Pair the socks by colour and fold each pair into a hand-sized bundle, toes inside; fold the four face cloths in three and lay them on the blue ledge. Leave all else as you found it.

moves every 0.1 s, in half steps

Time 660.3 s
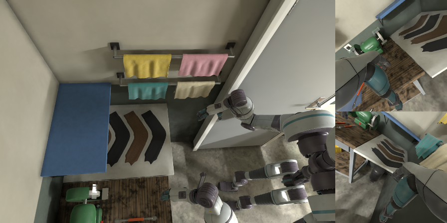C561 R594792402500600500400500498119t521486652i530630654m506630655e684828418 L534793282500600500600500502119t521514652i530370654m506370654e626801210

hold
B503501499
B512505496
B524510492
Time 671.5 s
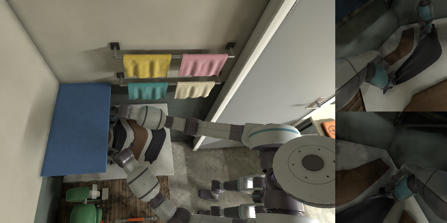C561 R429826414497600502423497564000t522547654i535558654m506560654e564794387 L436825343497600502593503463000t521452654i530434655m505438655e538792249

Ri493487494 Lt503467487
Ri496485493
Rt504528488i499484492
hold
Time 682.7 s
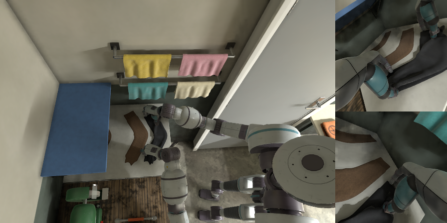C561 R495826417498600502423497564065t521511652i530596654m506596654e619822401 L499824349497600501593504463056t521481653i530404654m506404654e547803229

R495502505t501505501
R495502505t501506501
R495502505t501507501
R494502503t500507500
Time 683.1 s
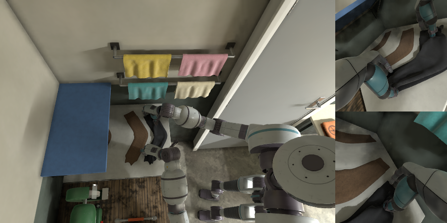C561 R494825418498600502423497564061t522514653i530596654m506596654e618822401 L499824349497600501593504463056t521481653i530404654m506404654e547803229

R494504503t500506500
R495504505t500505500
R495502505t500504500
R495504505
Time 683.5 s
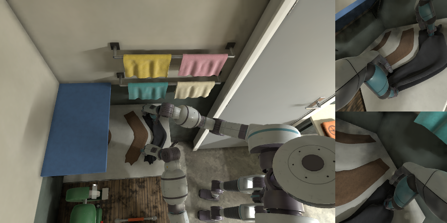C561 R493825419498600502423497564055t521520653i530596654m506596654e617822401 L499824349497600501593504463056t521481653i530404654m506404654e547803229

R495504505
R495502505
hold
hold
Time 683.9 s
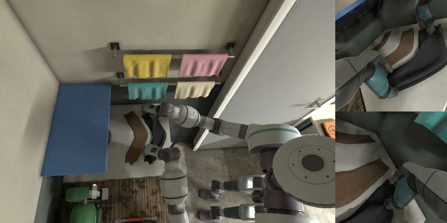C561 R492825419498600502423497564055t521521653i530596654m506596654e617821401 L499824349497600501593504463056t521481653i530404654m506404654e547803229

hold
R500488498 L498486500
R499472494t501501500 L498470500
R499456492e484486511 L494454501
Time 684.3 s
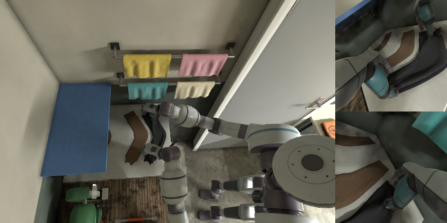C561 R492821419497600502423496564054t522522653i530596654m506596654e616821402 L499820349497600501593504463056t521481653i530404654m506404654e546802229

R496450490t500499500 L492450499
R488456490497502505500t500498500 L480456499494504503500
R476470488493506509500 L469470499487508508500e467462510
R453480488494508511500 L447480499484510511500e463456508
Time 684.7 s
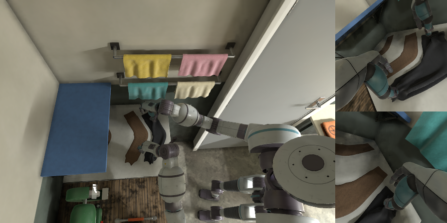C561 R488813416493600500425495566055t522520653i530596654m506596654e611819402 L494812349493600496591505459056t521481653i530404654m506404654e541796231

R431482487494510513500 L429484498482512513500e465452508
R413486486492510515500 L412488496482512513500e467452508
R404490486492510515500 L406490495482512515500e469454507
R405496488494510513500 L406494493484512515500e473458507
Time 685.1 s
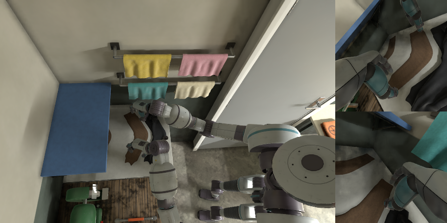C561 R472811414484599496430492571056t522520653i530596654m506596654e598817395 L477810348484597484587507452056t521481653i530404654m506404654e534786234

R407496489494510515500 L410496495484512515500
R414500492493508517500 L416502494482512515500
R420508493491506520500 L422508497481510517500
R424514496491504520500 L422512497481508519500
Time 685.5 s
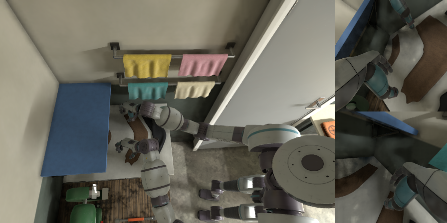C561 R453811411474596491436489576056t522520653i530596654m506596654e587814388 L459810346472592473582509444056t521481653i530404654m506404654e529778237

R425516498493504519500 L425518498481508519500e487474518
R423520501493504519500 L422522497481508519500e489476518
R421522501491504520500 L422524495483510519500e491480520
R423524501491504520500 L424526496483510519500
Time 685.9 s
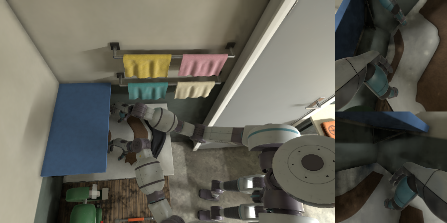C561 R434815411460591485439487578056t522520653i530596654m506596654e579811383 L440814345457582461577511437056t521481653i530404654m506404654e527773242

R423524501493504519500 L426524496483508519500
R423524501494504515500 L426522496487506516500
R423520501496504511500 L428520496490506512500
R431516499497502507500 L436518494e496486527
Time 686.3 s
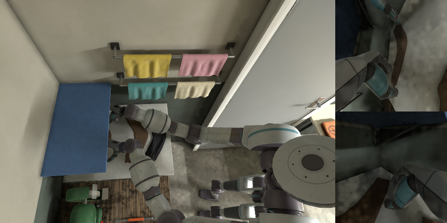C561 R417819411452586482443485580056t522520653i530596654m506596654e570805378 L424817344448573455573511433056t521481653i530404654m506404654e526771249

R443514497 L449516496
R457510499e470468503 L461512498
R470506501e482474511 L474510500
R486506502e491486510 L488506500
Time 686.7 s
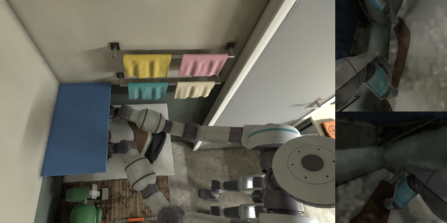C561 R409820411452586482443485580056t522520653i530596654m506596654e563798378 L416820343448573456573511433056t521481653i530404654m506404654e526769254

R496502503
R500500500
hold
L500500500
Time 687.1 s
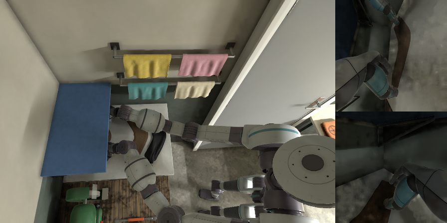C561 R408821411451586482443484581056t522520653i530596654m506596654e562797379 L416820343448573456573512433056t521481653i530404654m506404654e526769254

hold
R498500500t500504500i500497500m500497500 L496500501t500496500i500503500m500503500
R492500499t500505500i500493500m500493500 L492500499t500494500i500507500m500504500
R486500498i500495500m500495500 L486500498i500504500m500504500
R482502499t500504500i500495500m500495500 L481502497t500495500i500504500m500504500
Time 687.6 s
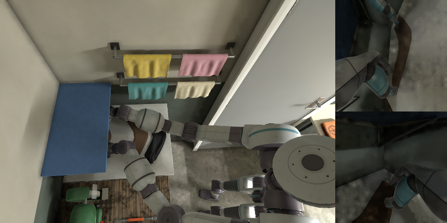C561 R407821411451586482443484581046t522524653i530590654m506591654e561795378 L414820343448573456573512433046t522476653i530409654m506408654e526768255

R478504500t499504500i500496500m500496500 L477504496t500496500i500504500m500504500
R474504502t499504500 L475506496t500496500m500504500
R474504502t500501500i500499500m499500500 L475506498i500501500m500501500
R476506504t501507499i500496500m500498500 L477508498t500491498i500505499m500503499
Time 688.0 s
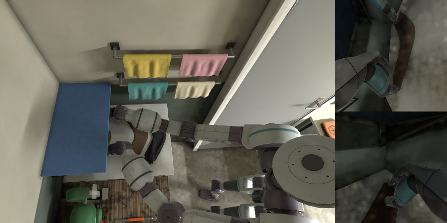C561 R402821411452586482443485581039t521528653i530587654m506587654e556790377 L410821342448573456573512433038t522472653i530413654m506412654e526767258

R478508504t500501500i501500500m500501500 L479510497t499500500i500499500m500499500
R480510503t500505499i500497499m500498499 L484510499t500496499i500503500m500502500
R484512503t500499500i500501500m500500501 L486512498t500503501i500499501m500500501
R488514504m500500501 L488514498t500499500
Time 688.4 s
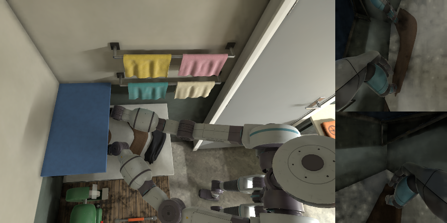C561 R398824412452586482443485581033t522532653i530584654m506586654e552784376 L405823342448573456573512433033t522468653i530415654m506414654e526766262

R490514504 L492514499t500503500
R494514503 L496510501t500502500e497492507
R496506501 L498506500e496488503
R498504500 Le498494500
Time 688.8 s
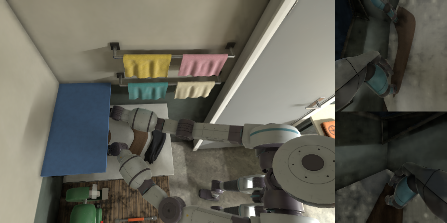C561 R396826413451586482443484581035t522531653i530586654m506587655e550782376 L404825342448573456573512433035t521470653i530414655m506413655e526765264

R498504500t499499500 L500504500500500500500t501501501i500499500
hold
Rm500500499
R498504500502500502500t499502500i500497500m500496499 Lt501498500i500504500m500504500
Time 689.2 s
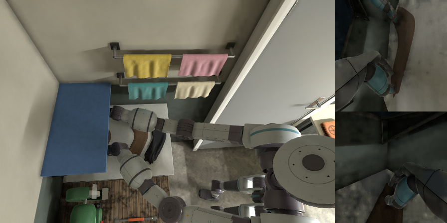C561 R396826413451586482443484581035t522530653i530586654m506586655e550781376 L404825342448573456573512433035t520469653i530414655m506413655e527765264

R500504498t499503500i500496500m500495500 L498504498502500502500t501495500i500505500m500505500
R502504498505500503500i500496500 L498504498503500504500i500506500m500505500
R500502498505500503500t499503500i500496500m500495500 L498504498503500504500t501495500i500506500m500505500
R500502498505500503500t499503500i500496500m500495500 L498504500503500504500t501496500i500506500m500505500
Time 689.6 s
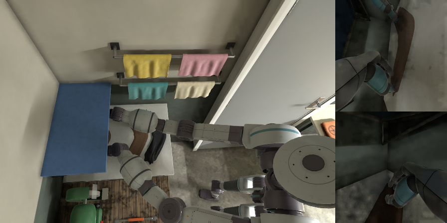C561 R396826412450585484443481580027t522533653i530581654m506581655e551784376 L404825342446572457573514433025t520465653i529419655m506419655e527766263

R500504498505500503500i500496500m500495500 L498504498503500504500t502496500i501507500m500505500
R502504498505500503500t499503500i500495500m500495500 L500504498503500504500t502495500i501507499m500505500
R502504498505500503500t499503500i500495500m500495500 L500504498t501495500i500508499m500505500
R499504496507500503500t499503500i500495500m500495500 L498504498502500502500t501496500i500508499m500505500
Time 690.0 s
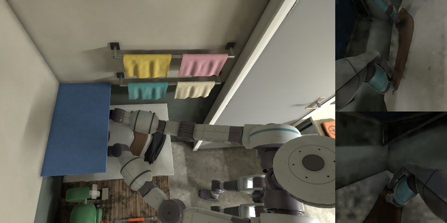C561 R397826412448584487444478580017t522537653i530575655m506575655e553786375 L404825342444572458572517433013t521460653i530426655m506426655e527767261

R500504498507500503500t499503500i500495500m500495500 L498504498503500504500t501495500m500506500
R500504498505500503500t499503501i500495500m500494500 L500506498503500504500t501495500i500506500m500506500
R502504498505500503500t499503501i500495500m500494500 L500506498502500502500t500495500i500506500m500506500
R502504498505500503500t499504500i500495500m500494500 L500506498502500502500t500495500i500507500m500506500
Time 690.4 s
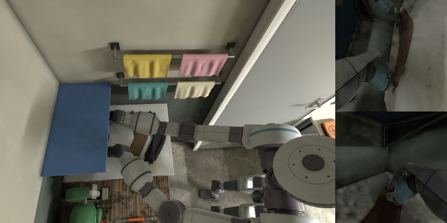C561 R397826411446583490444473579007t522541654i530569655m506568655e554788375 L404825342443572460572520434002t521454653i530431656m506433655e527768260

R500506498505500503500t499506500i500495500m500494500 L498506498502500502500t500495500i500509499m500506500
R500506498t499506500i500494500m500493499 L498506498502500502500t500495500i500507499
Rt500506500i500494499 Lt500494500i500504499
Rt500507499 Lt501494499i500504498
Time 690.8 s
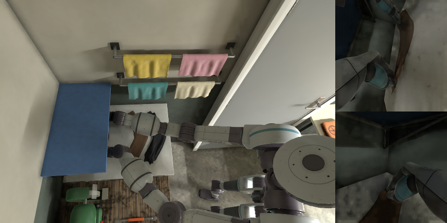C561 R397825411444583492445471578000t521545654i530564655m506564656e555790375 L404825342442571461572522434000t521452654i530434656m506439655e527768259

Rt500508499 Lt502488496i499512496m500504498
Rt501513496i499491497m500495498 Lt503478491i499519493m501508496
Rt502523492i499484494m501491496 Lt504471487i499524490m501510494
Rt504531487i499479491m501488494 Lt504474489
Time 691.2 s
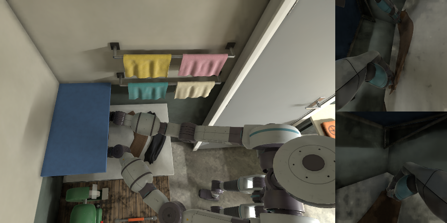C561 R397825411444583492445470578000t521550654i530560654m506563655e555790375 L404825342442571461572523434000t520446653i530438655m506440655e527768259

Lm501509495
hold
hold
R504502499 L502498498
R510494498 L506490499
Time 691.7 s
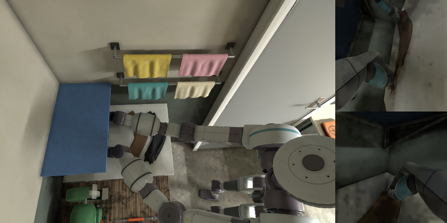C561 R397825411444583492445471578000t519550653i528561654m505562655e556790375 L404825342442572461572522434000t519447653i528437655m506440655e527769258

R518484497 L512480500
R523472494 L520470501
R531466493t504522492i501485494m502492496 L530466499
R539468491t504518494i501488496m501493497 L536466500t506474489e492494465
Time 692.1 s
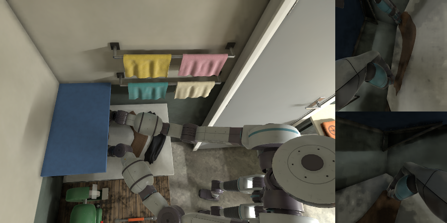C561 R402820409444583492445471578000t520550654i528561654m505562655e560796376 L409819342442571461571523434000t519447653i528437655m506440655e526768253

R544470495t504521492i501487494m501492496 L540470497e492494463
R544472495t504524491i500485494 L542470499
R546472496500500500500t504526490i500483493m502491495 L546474496t503501501i502498500m500496500
R548472496t505528488i500481491m502490494e537528516 L548474498
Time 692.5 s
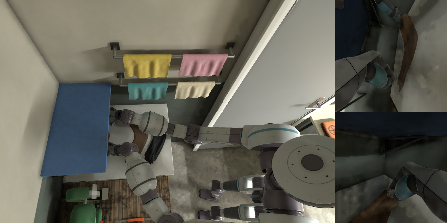C561 R411813408444583492445471578000t519550654i526561654m505562655e568804377 L417812341441571461571523434000t519447653i529436655m506439655e524768245

R550474496i502481492 L550476498
R550474494 L550474498t502499499i500502499
R550478494 L550476496m500501500
R548476494 L548474496t501500499i500502499e498494476
